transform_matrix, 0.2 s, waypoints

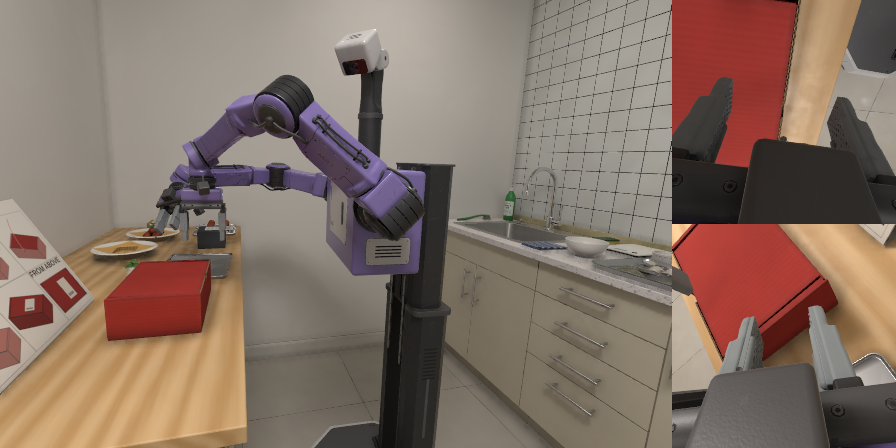R 599 -162 177, 12 77 -62, 89 -37 -28, 40. L 479 -35 175, 0 0 -100, -100 1 0, 80. Base. Camera 340 914 379, -22 -96 -18, -98 21 3
right matrix: 0.446 0.887 0.123 0.599 0.517 -0.367 0.773 -0.162 0.731 -0.281 -0.622 0.177; gripper: 0.040
left matrix: -0.012 -1.000 -0.002 0.479 -1.000 0.012 -0.001 -0.035 0.001 0.002 -1.000 0.175; gripper: 0.080
base: 0.000 0.000 0.000

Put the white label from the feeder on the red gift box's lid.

right matrix: 0.444 0.887 0.126 0.596 0.514 -0.368 0.775 -0.165 0.734 -0.279 -0.619 0.179
left matrix: -0.012 -1.000 0.001 0.477 -1.000 0.012 0.001 -0.038 -0.001 -0.001 -1.000 0.176
base: -0.016 0.001 -0.097
